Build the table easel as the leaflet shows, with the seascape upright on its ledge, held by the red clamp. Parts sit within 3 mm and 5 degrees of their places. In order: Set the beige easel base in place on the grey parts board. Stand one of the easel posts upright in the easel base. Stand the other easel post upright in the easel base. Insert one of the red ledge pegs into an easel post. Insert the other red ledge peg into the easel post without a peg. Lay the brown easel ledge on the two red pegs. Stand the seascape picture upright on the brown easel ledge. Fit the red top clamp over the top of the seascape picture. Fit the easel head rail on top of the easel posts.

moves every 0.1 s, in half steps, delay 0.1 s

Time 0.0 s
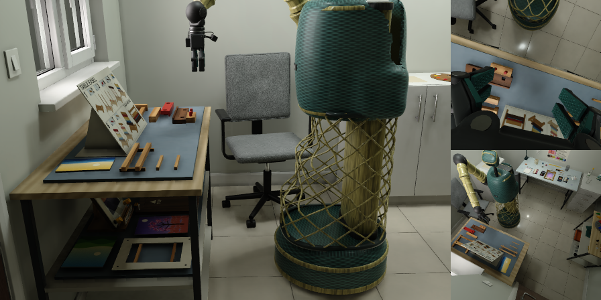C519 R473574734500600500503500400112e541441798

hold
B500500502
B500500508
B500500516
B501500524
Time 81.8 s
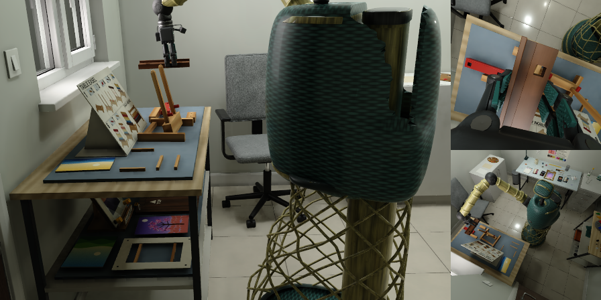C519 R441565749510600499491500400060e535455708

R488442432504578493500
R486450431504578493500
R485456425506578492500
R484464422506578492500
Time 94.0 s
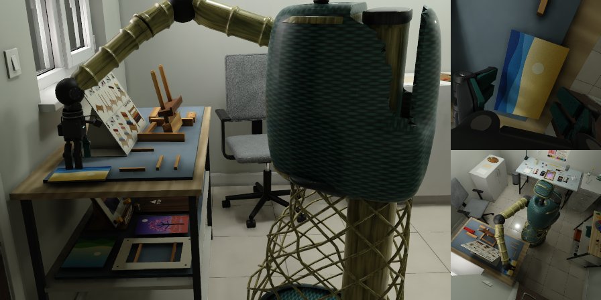C519 R381626597500600497506497400106e466511662

Re497550548
Re494556544
Re497558544
Re498562542
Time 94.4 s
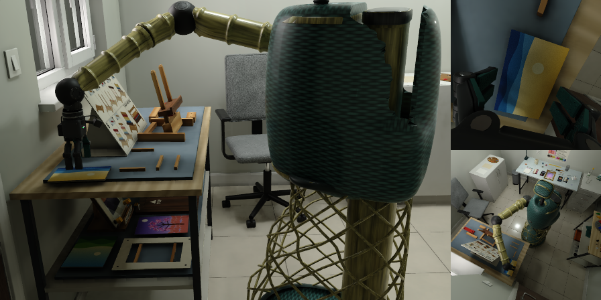C519 R381626597500600497506497400106e465522672

R502496489512500501477e493538503
R503484473537500503500e483486424
R503474452557500504460e479464366
R506468441566500506467e481478345
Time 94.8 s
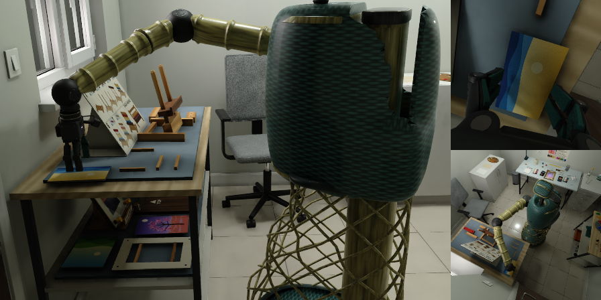C519 R381623592499598520506520402066e462524660

R506474456554500505500e484508379
R503486478529500503500e490526443
Re493532496
Re496532517
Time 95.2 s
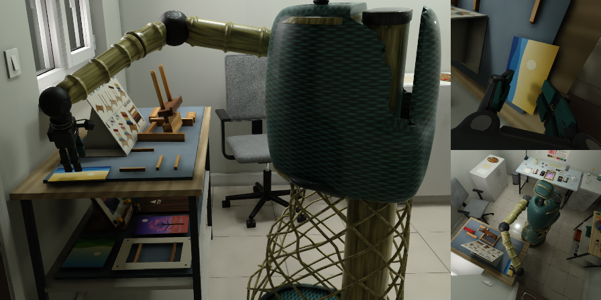C519 R381620587498590544505544410057e459528646

R501496491513500502481e494532487
R503488473537500503500e494522422
R504494464541500503487e497514397
R503516473527500503500
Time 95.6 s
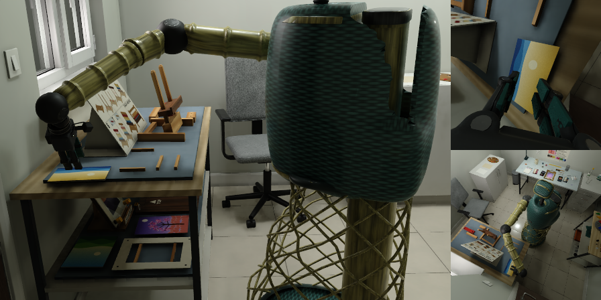C519 R382618582497580560504560420032e458533634

R501528491512500501500
R500526500
R501516498
R502508497
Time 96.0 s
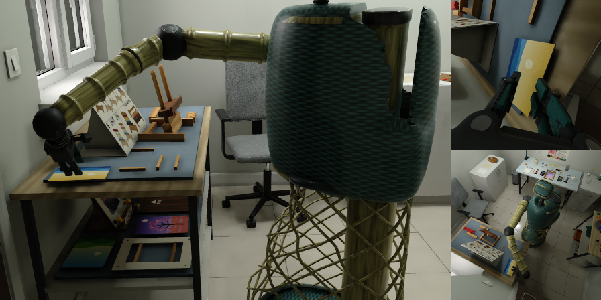C519 R382624581497577564504564423032e457536629

hold
hold
hold
hold
R500512500
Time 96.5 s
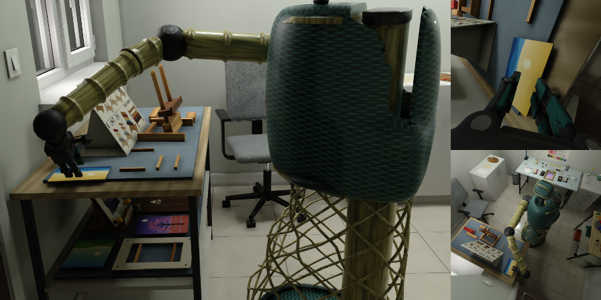C519 R382624581497577564504564423032e457536629

R500526500
R500534500e500522500
R500532500e499526502
R499524504
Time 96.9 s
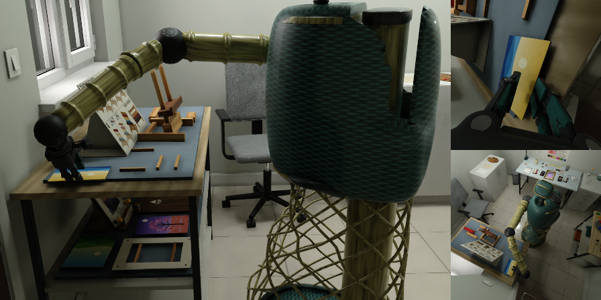C519 R382630581497577564504564423032e457541628

R500516507
R499506512499498502500
R500500514
R499486516500500500500
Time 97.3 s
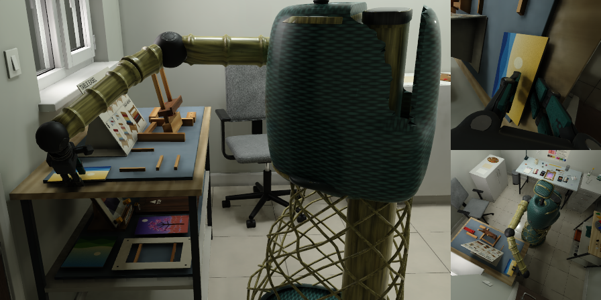C519 R382632583496577564504564423032e457541630

R501470510
R500458507500500500497e501474513
R500454507e502476516
R498454513500500500494e502472516
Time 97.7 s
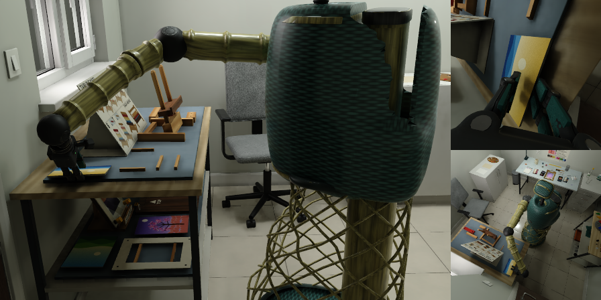C519 R382626585496577564504564423032e457536633

R498458518500500500490e502472518
R499458523e503470524
R498462528498500499491e504472529
R498466532491500499500e503476543
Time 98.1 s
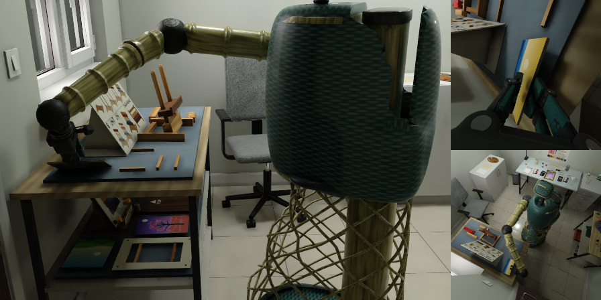C519 R382616589495577563505564423020e458529639

R497472534485500497500e506480559
R497478537478502497500e508488575
R497488537472502498500
R498498535475500498500
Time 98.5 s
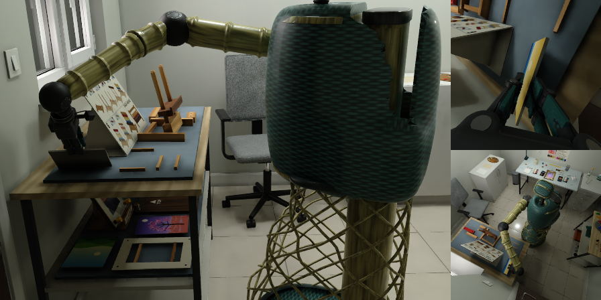C519 R381611597497585553505553415020e460526654

R500506529479500498500
R499508516
hold
hold
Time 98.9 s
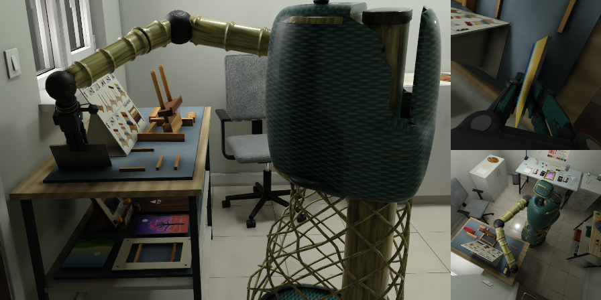C519 R381612602497591542505542409020e462527662

R501498498500500500480
hold
hold
hold
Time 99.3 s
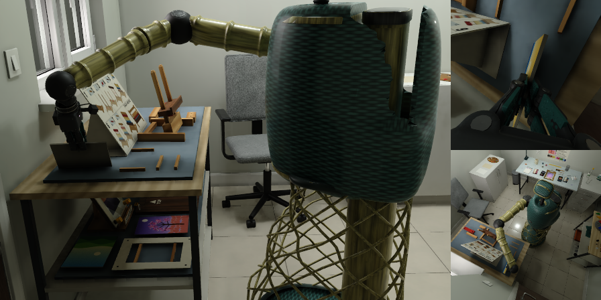C519 R381612602497591542505542409006e462526662

hold
hold
R499480497
R502460494e503482499
R503444492e506472499
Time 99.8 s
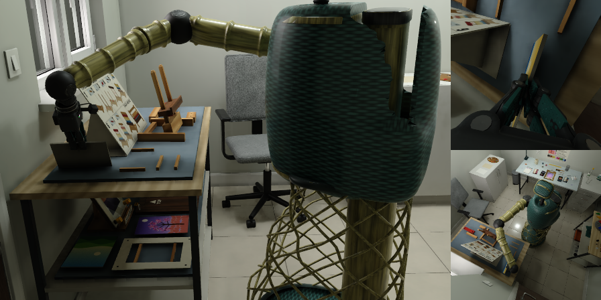C519 R381609602497591542505542409006e462524662

R508440496e508468503
R524438504497508501500e513464521
R545442516495516504500e521460545
R570440535493524507500e532452574
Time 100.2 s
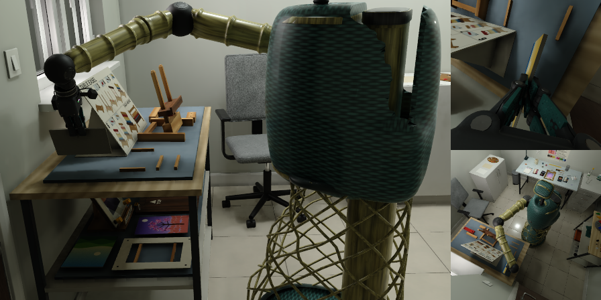C519 R385596601498591541501541409006e465516667

R592438547491532506500e543450594
R601434550491536506500e552450599
R604436550489538505500e555452594
R602436549489538505500e562452592
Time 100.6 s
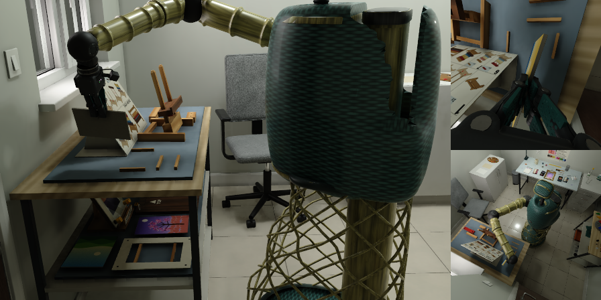C519 R404583610500594535477534409006e476505687

R602438553492538504500e565458589
R600438559492538502500e571462588
R595440566491540503500e579466591
R589446576491544503500e587472594
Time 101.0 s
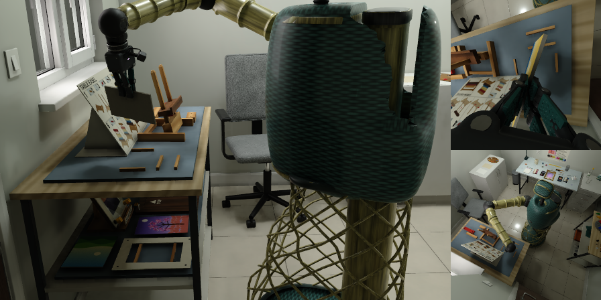C519 R426569622504596528451526417006e493496707

R581450588492548502500e593478595
R568458600492548502500e598488594
R555468611493548500500e602498592
R540478620493550500500e598510584
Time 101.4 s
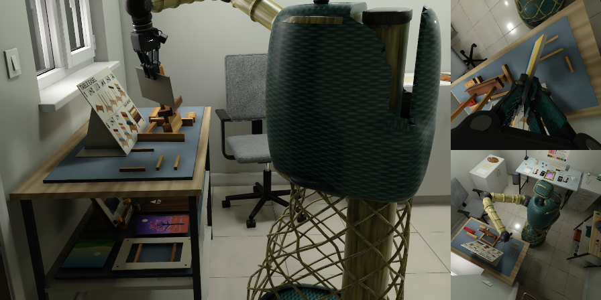C519 R443559641509598519425519437006e514493727

R522486625493550500500e593518577
R507496627494546498500e579524565
R495504626497542498500e567528554
R483512626498540496500e553528543
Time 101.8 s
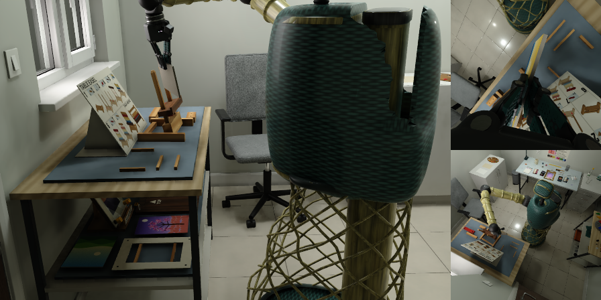C519 R447557669514599509407517466006e533498742

R476516626498538496500e543528533
R472518625499538497500e534528528
R471520620499536497500e526526522
R474524600499530497500e515524517
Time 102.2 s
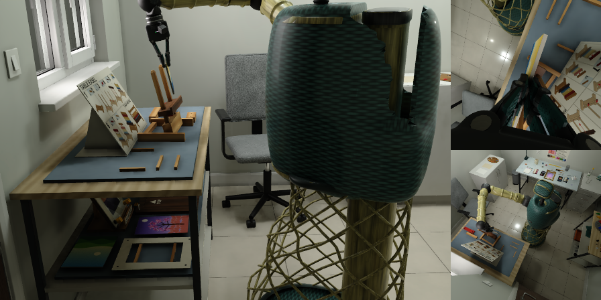C519 R443561696519598501402519493006e541505748

R477528574501524498500e505522511
R482540541501514498500
R484546516
R492538502
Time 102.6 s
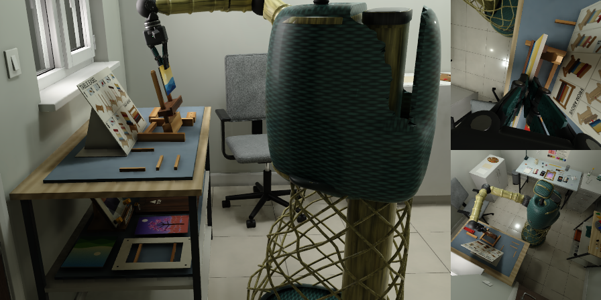C519 R439568710521598497403521508006e540509749

R498524499
R501510498
R501502498
hold
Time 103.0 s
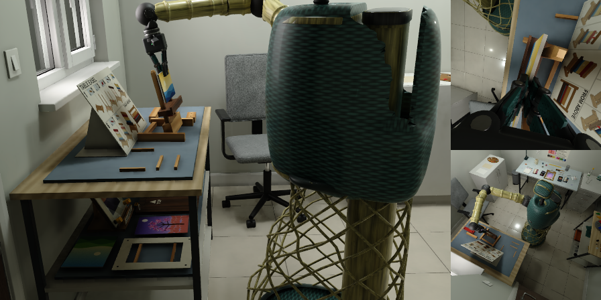C519 R438573710520598498402520508006e540510750

hold
R498508499
R497520498e493514503
R494524498
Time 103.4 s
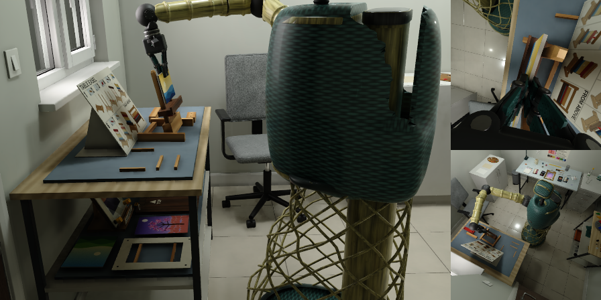C519 R438575710520598498402521508006e540511750

R494520498
R498514499
R501510498
hold
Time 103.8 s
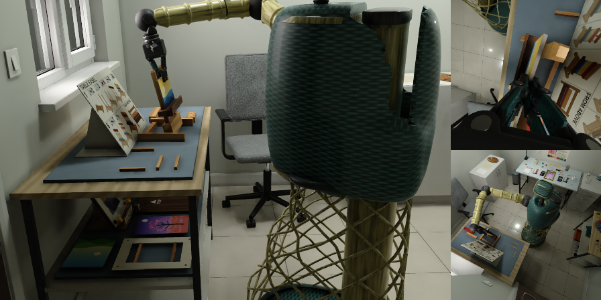C519 R437579710520598498402521508006e539513750

hold
hold
R498498499500498500524
hold
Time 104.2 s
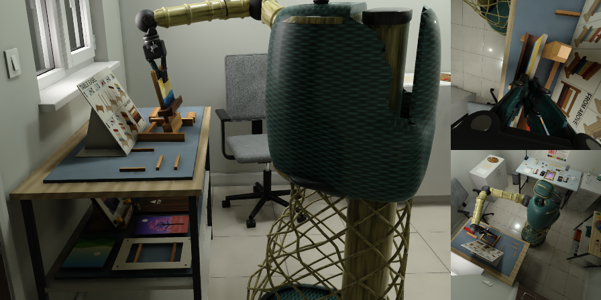C519 R437579710520598498402520507011e539513750

hold
R501500498
R501498498
R496482499
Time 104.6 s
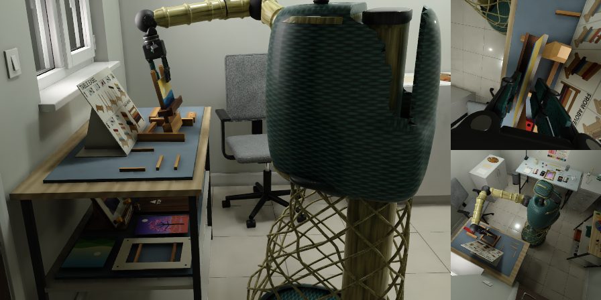C519 R437579710520598498402521507030e539512750

R491462499
R489448498e496484492
R487442498e494484491
R486440503e493478488
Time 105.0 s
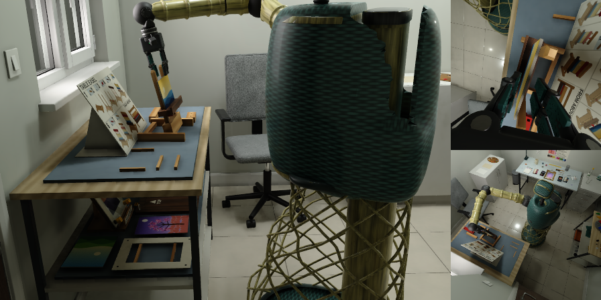C519 R435569710520598498402520507030e537509748

R488440507502500501503e498474489
R502448526501500503503e514484500
R518458553501500503505e534496513
R531474588499500504500e553506526
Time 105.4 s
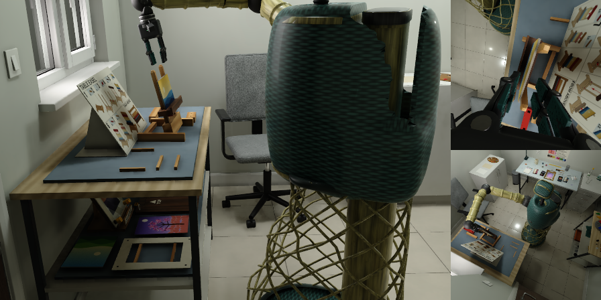C519 R435557716519598498402519507036e541505748

R535490610499498504504e561518531
R529510615500496507500e559524530
R519526616500496507503e548528525
R505542611501498506500e530532520
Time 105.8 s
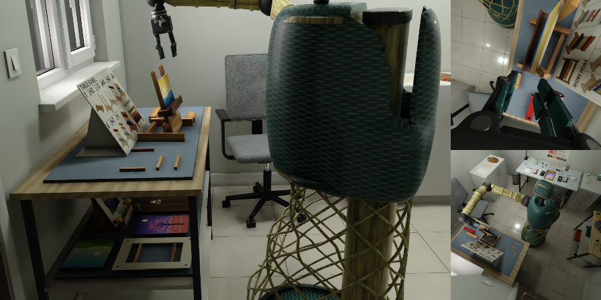C519 R442558741514599498401514505044e553510754

R493558608503498507504e516534516
R483572602503498507500e502536511
R477578593501498506503e493538507
R474580589503496507500e484538506
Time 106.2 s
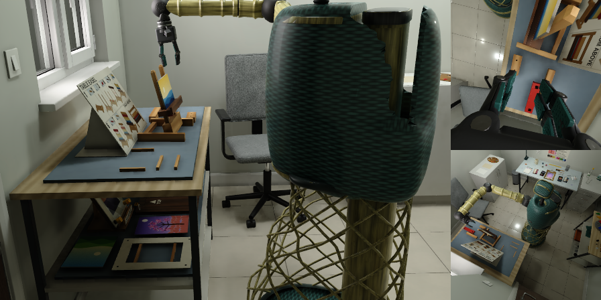C519 R440573764510600498401510503051e554518757

R472582589503496507503e479538503
R472584589502498508500e476538501
R473584588502498508504e471542500
R473582588503498507500
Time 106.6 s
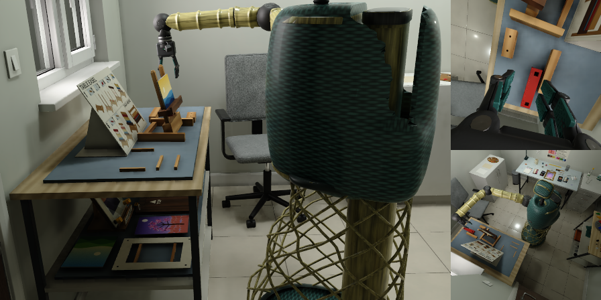C519 R434591784505600498400505501058e548527757

R471582587503498507500
R472578582502498508500
R474574574502498508503e457546488
R483568554504498505500e465546491
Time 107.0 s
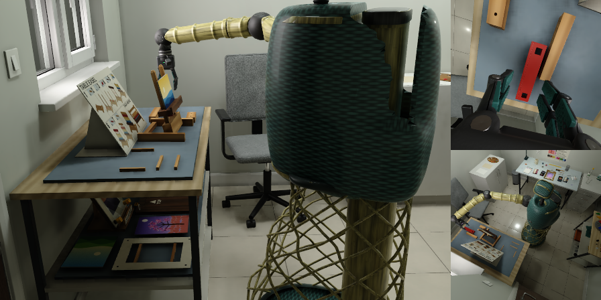C519 R429608803500600498400500500061e538536755

R489560527
R493542507
R497524498
R501512496
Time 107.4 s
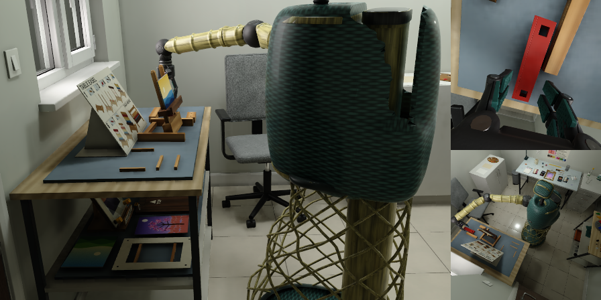C519 R428618807500600500400500500061e535542754

R499506497
hold
hold
hold
